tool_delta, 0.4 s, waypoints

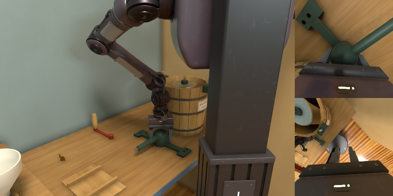R 386 184 988, 0 100 0, 100 0 7, 30. L 49 555 957, 0 100 -1, -100 0 -5, 72. Base. Camera 573, -1 34 94, 100 2 0

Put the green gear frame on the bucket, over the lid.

R500500500500500500500 L492511414500500500487 B500500500
